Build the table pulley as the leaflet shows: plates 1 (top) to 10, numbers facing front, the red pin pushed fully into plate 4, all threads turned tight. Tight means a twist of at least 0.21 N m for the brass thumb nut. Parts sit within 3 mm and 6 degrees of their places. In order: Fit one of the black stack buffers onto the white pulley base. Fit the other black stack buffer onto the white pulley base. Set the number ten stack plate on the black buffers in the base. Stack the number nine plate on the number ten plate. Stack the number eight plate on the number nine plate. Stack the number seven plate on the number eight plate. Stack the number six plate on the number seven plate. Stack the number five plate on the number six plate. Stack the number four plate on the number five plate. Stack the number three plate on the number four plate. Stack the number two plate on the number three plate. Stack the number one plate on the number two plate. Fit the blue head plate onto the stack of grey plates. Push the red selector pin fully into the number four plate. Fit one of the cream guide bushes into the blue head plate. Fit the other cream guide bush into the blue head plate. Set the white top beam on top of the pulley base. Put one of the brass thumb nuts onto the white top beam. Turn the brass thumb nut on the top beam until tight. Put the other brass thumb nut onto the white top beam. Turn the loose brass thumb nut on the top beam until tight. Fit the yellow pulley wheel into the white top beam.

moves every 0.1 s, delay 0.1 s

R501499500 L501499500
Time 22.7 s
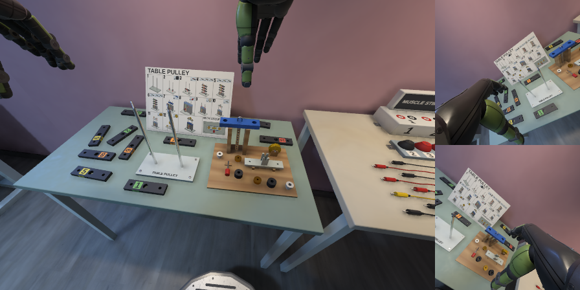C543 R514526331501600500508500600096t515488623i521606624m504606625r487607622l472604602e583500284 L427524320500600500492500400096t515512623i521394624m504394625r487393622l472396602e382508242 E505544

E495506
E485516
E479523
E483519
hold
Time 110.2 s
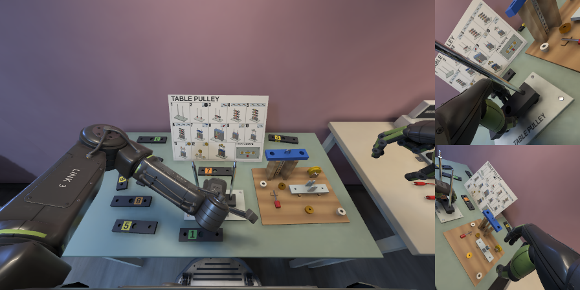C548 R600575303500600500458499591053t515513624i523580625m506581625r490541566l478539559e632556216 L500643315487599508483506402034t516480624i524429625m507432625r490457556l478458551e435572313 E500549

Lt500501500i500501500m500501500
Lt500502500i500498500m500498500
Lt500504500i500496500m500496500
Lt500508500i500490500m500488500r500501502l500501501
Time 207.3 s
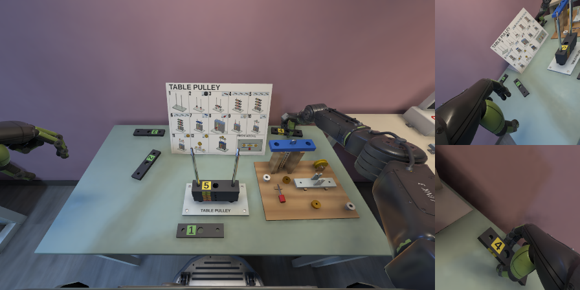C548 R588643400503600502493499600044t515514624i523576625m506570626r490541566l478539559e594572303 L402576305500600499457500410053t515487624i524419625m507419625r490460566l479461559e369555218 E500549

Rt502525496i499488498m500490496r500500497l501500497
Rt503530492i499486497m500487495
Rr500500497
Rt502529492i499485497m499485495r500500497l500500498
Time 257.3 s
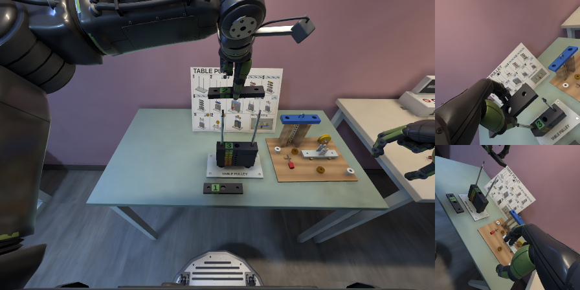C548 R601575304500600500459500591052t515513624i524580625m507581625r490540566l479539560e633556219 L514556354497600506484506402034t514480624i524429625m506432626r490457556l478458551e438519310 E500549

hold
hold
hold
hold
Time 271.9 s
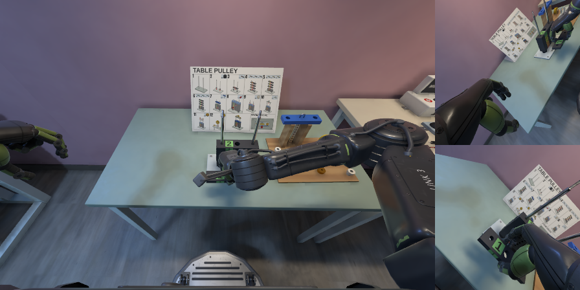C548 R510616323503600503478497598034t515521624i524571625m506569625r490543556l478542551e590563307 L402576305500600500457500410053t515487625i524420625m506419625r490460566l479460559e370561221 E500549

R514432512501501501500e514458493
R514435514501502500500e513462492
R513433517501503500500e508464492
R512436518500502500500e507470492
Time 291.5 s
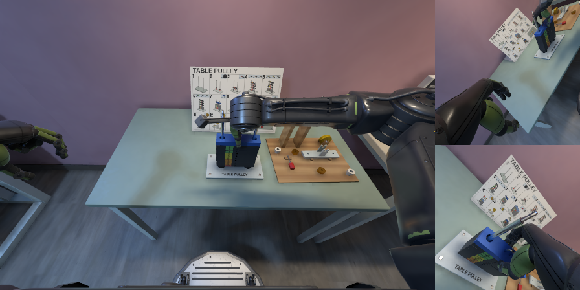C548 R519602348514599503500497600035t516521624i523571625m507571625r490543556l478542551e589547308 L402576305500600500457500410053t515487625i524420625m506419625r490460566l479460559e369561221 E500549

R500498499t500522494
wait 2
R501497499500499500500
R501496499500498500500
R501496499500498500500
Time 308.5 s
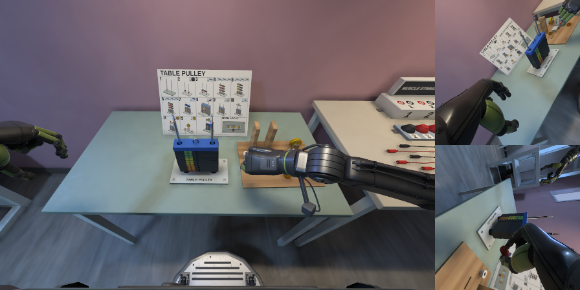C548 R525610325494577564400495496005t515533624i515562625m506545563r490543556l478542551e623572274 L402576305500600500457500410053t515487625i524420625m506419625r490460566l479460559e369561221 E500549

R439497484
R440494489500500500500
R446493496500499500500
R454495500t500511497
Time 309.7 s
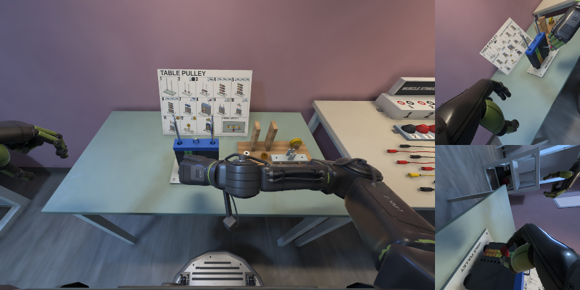C548 R484609319494576564400495496005t514534624i515562625m506545563r490543556l478542551e585589301 L402576305500600500457500410053t515487625i524420625m506419625r490460566l479460559e370561221 E500549

R500511503501502500500
R500515504501502500500
R500513504
R500508502501501500500
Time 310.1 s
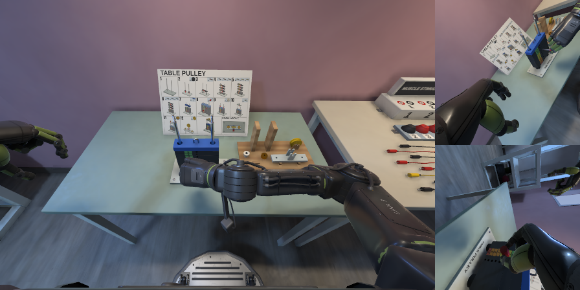C548 R484615320495576565400495498005t514534624i515562625m506545563r490543556l478542551e585592299 L402576305500600500457500410053t515487625i524420625m506419625r490460566l479460559e370561221 E500549

R500504501501501500500
R501501500
hold
hold
hold
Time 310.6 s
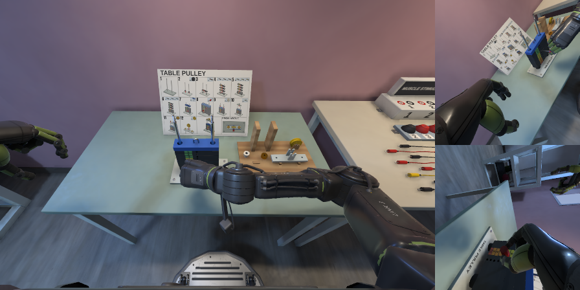C548 R484616321495575566400495499005t514534624i515562625m506545563r490543556l478542551e584593298 L402576305500600500457500410053t515487625i524420625m506419625r490460566l479460559e370561221 E500549

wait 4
R501499501
R501499502
R501499503
R501499503
R501499503
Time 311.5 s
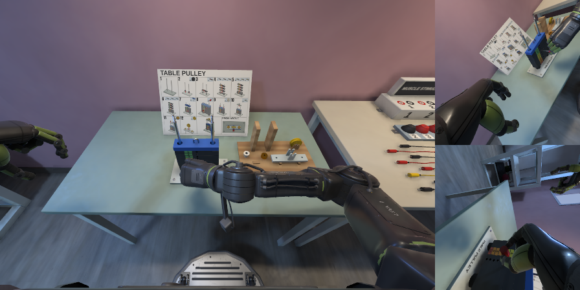C548 R484616322495575566400495499005t514534624i515562625m506545563r490543556l478542551e584593298 L402576305500600500457500410053t515487625i524420625m506419625r490460566l479460559e370561221 E500549

R501499503
hold
R501499501
hold
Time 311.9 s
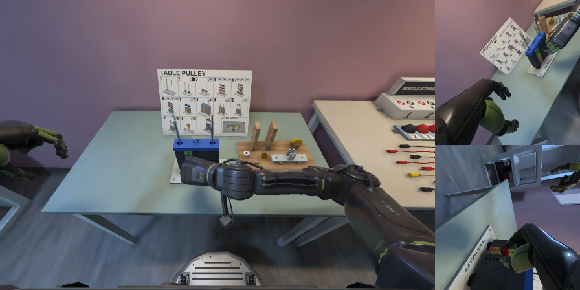C548 R484616323496575566400495499005t514534624i515562625m506545563r490543556l478542551e585593299 L402576305500600500457500410053t515487625i524420625m506419625r490460566l479460559e370561221 E500549

hold
R500499504t502512496i502488496
R501499508t502514495i502487496
R501499512t502516495i502486496
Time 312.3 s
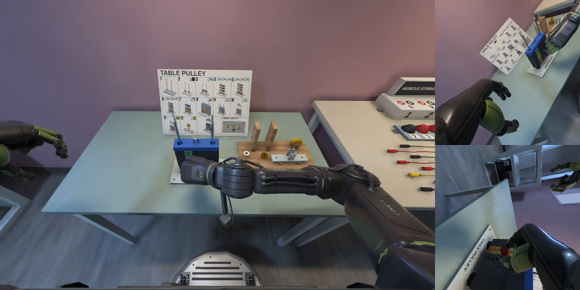C548 R484616325496575566400495499005t514534624i515562625m506545563r490543556l478542551e585592299 L402576305500600500457500410053t515487625i524420625m506419625r490460566l479460559e370561221 E500549

R501499514
R501499516t502515495i502485495e501492504
R501499516e501492504
R501499513e501495503
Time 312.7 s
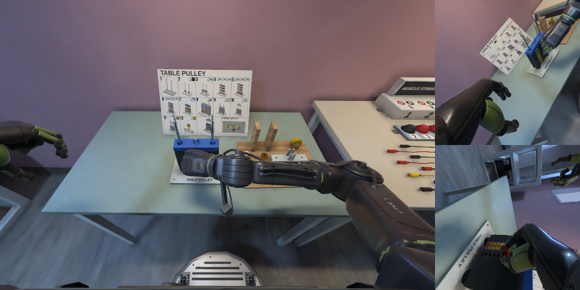C548 R484616330496575566400495499004t514534624i515563625m506545563r490543556l478542551e585590300 L402576305500600500457500410053t515487625i524420625m506419625r490460566l479460559e370561221 E500549

R501499509e500497502
R501499504
hold
R501499501
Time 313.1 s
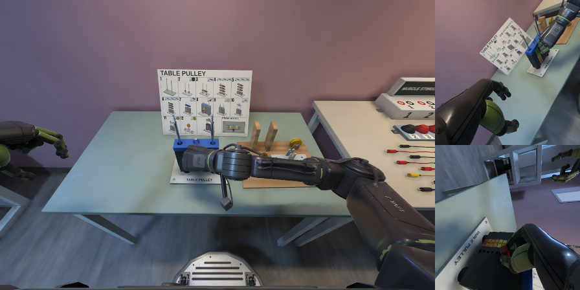C548 R484616334495575566400495499004t515534624i515562625m506545563r490543556l478542551e585588301 L402576305500600500457500410053t515487625i524420625m506419625r490460566l479460559e370561221 E500549

hold
Rt501511497i502489497
Rt500504499i500496499
Rt500499500i500501500
Rt500497500i500503500
Rt500495500i500505500
Rt499492500i500506500m500499505r500498504l501498502
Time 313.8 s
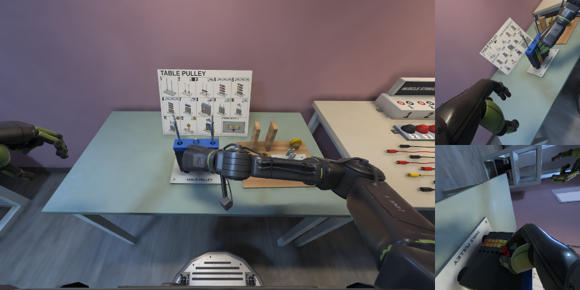C548 R484616334495575566400495499008t516532624i515565625m506545563r490543556l478542551e585588301 L402576305500600500457500410053t515487625i524420625m506419625r490460566l479460559e370561221 E500549

Rt499491500i500504500m500499506l501497503
Rt499491500i500501500m500500506r500498507l500498505
Ri500499500m500500506r500500504l500499504
Rm500500505r500500503
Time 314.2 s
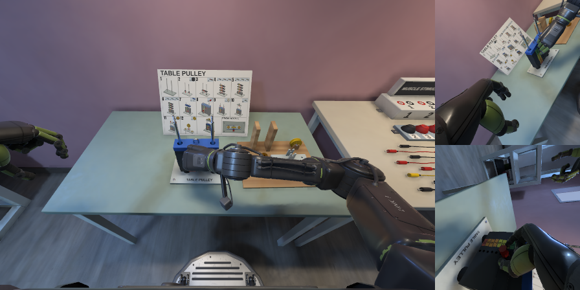C548 R484616334496575566400495499018t516524624i515569625m506544569r490541561l478539555e585588301 L402576305500600500457500410053t515487625i524420625m506419625r490460566l479460559e370561221 E500549

Rt498498500m500499504r500500502l501500502
Rm500500502r500500502
Rt498499500m500500502r500500502l501500502
R501499499t498500501m500500501r500500502l500500502
R501495493
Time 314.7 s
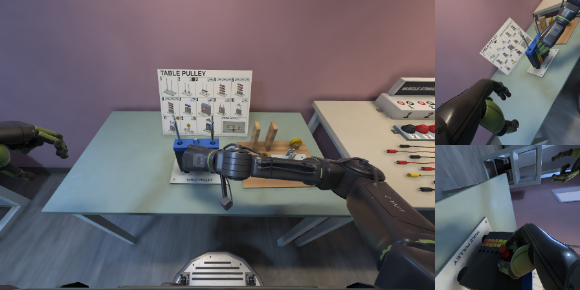C548 R484616334496575566400495499019t515522624i515569625m506543574r490541565l479539558e585588301 L402576305500600500457500410053t515487625i524420625m506419625r490460566l479460559e370561221 E500549

R502488485t498501501r500499501
R502474476t500503500
R505460472498501501500t501497499i500506500
R513450479495503501500
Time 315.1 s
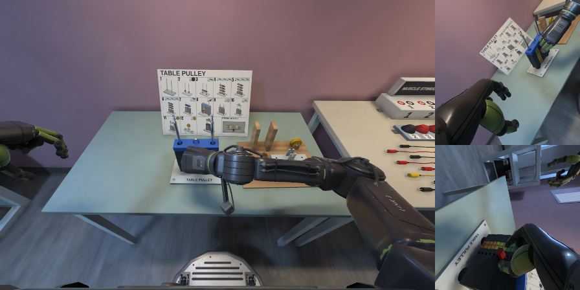C548 R484608326495575566400495499017t514524625i515569625m506543574r490540566l479539559e585586303 L402576305500600500457500410053t515487625i524420625m506419625r490460566l479460559e370561221 E500549

R522445489491505500500
R530444498488507500500
R536444502486509500500
R540445504486509501500
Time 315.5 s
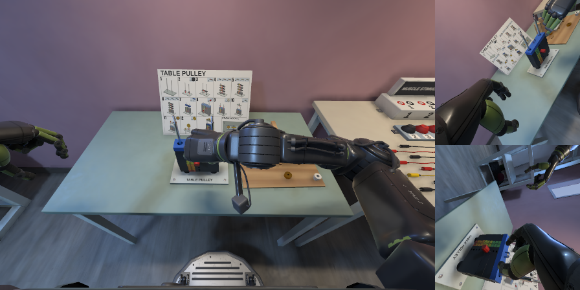C548 R493588322499582557400494506024t515520624i515575625m506543574r490540566l479539559e588574306 L402576305500600500457500410053t515487625i524420625m506419625r490460566l479460559e370561221 E500549

R542448504486508501500
R548459504486506501500
R554473504487504501500
R557493506488502501500
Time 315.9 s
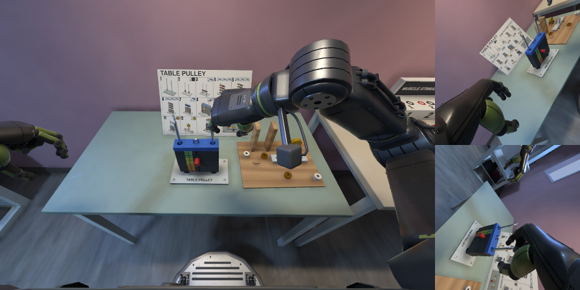C548 R513566323503593537402496519024t515520624i515575625m506543574r490540566l479539559e603560300 L402576305500600500457500410053t515487625i524420625m506419625r490460566l479460559e370561221 E500549

R558512507488499501500
R555527508487497500500
R553536509486497500500
R552539509486496501500
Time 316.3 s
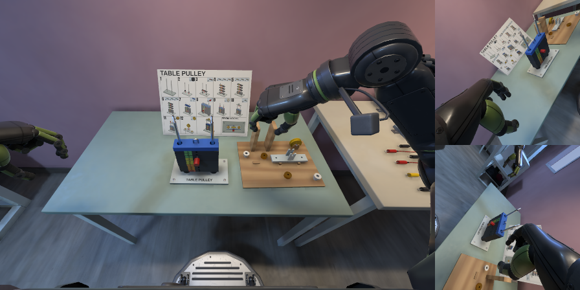C548 R534571325502598522402498518024t515520624i515575625m506543574r490540566l479539559e615565288 L402576305500600500457500410053t515487625i524420625m506419625r490460566l479460559e369561221 E500549

R552540509487496501500
R552540509487496500500
R552540509486496500500
R551540509486495500500
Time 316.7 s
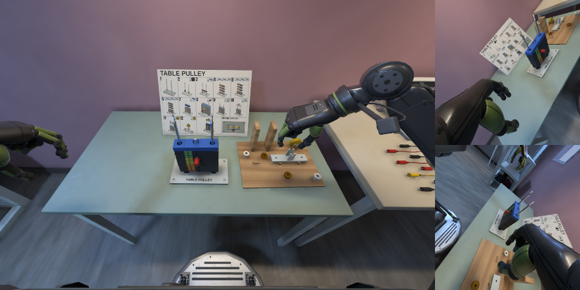C548 R556589328500600502401499513024t515520624i515575625m506543574r490540566l479539559e623571274 L402576305500600500457500410053t515487625i524420625m506419625r490460566l479460559e369561221 E500549

R550540509487495500500
R551541509487496500500
R551541509487496500500
R548540509488496500500
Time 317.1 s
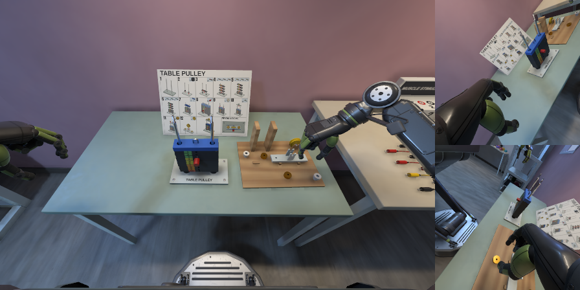C548 R579607331499598481400500507024t515520624i515575625m506543574r490540566l479539559e623574272 L402576305500600500457500410053t515487625i524420625m506419625r490460566l479460559e369561221 E500549

R544539509489496500500
R533536506491497499500
R521532504494497499500
R509523502
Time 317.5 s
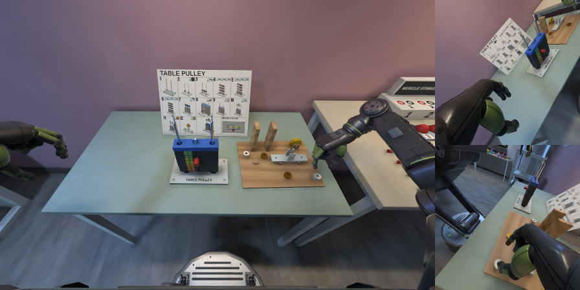C548 R598626333499593463400499501024t515520624i515575625m506543574r490540566l479539559e615579282 L402576305500600500457500410053t515487625i524420625m506419625r490460566l479460559e369561221 E500549

R502514501
hold
R500501500
hold
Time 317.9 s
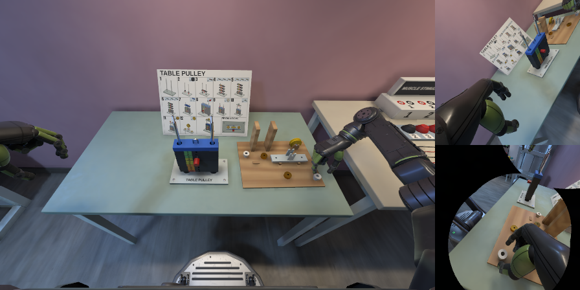C548 R600631334500593462400500500024t515520624i515575625m506543574r490540566l479539559e613580284 L402576305500600500457500410053t515487625i524420625m506419625r490460566l479460559e369561221 E500549

hold
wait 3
R499499499
hold
R500499500
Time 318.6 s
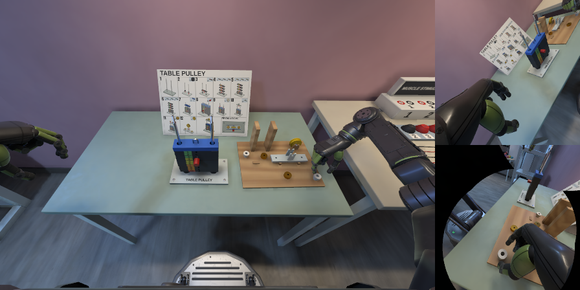C548 R599631334500593462400500500024t515520624i515575625m506543574r490540566l479539559e614580283 L402576305500600500457500410053t515487625i524420625m506419625r490460566l479460559e369561221 E500549

hold
hold
R499503499e502498499
R497508498
R497512498
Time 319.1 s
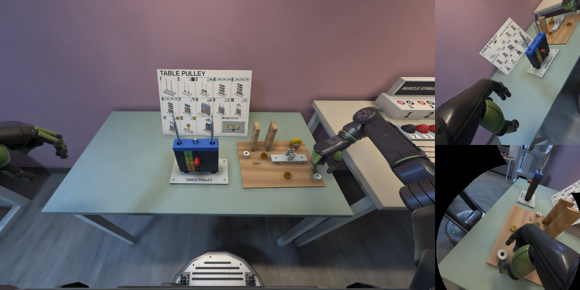C548 R599632334500593462400500500024t515520624i515575625m506543574r490540566l479539559e614580283 L402576305500600500457500410053t515487625i524420625m506419625r490460566l479460559e369561221 E500549

R498514498t500505500i499495500
R499512499
R499508499i500495500
Rt500503500i500495500
